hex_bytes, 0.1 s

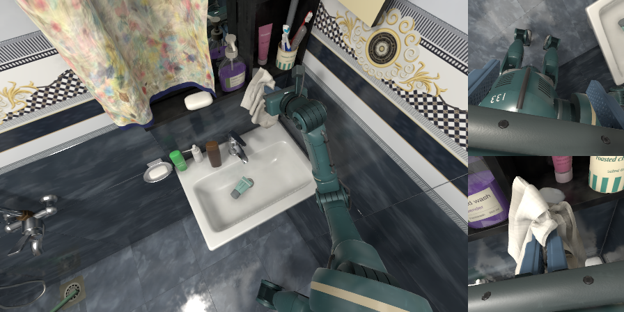R 93 490 493, -34 41 85, 93 0 37, 5. L -67 263 -157, 0 100 0, 30 0 95, 110. Camera 1672, -3 88 47, 100 3 0

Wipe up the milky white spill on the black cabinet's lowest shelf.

8697F587E8597FD7D8FFF800800800800800800000
